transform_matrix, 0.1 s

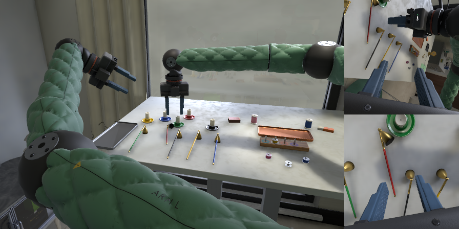R 1006 -82 106, -1 0 -100, -52 -85 0, 45. L 1004 115 252, -26 -79 -55, -39 -44 81, 45. Camera 236 468 457, 77 -53 -36, -58 -82 -1
right matrix: 0.852 -0.523 -0.013 1.006 -0.523 -0.852 0.003 -0.082 -0.013 0.004 -1.000 0.106; gripper: 0.045
left matrix: 0.881 -0.392 -0.264 1.004 -0.431 -0.435 -0.791 0.115 0.195 0.810 -0.553 0.252; gripper: 0.045

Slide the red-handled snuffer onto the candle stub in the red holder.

right matrix: 0.824 -0.567 0.001 1.032 -0.567 -0.824 -0.006 -0.063 0.004 0.004 -1.000 0.085
left matrix: 0.881 -0.392 -0.263 1.003 -0.430 -0.436 -0.791 0.116 0.195 0.810 -0.553 0.252
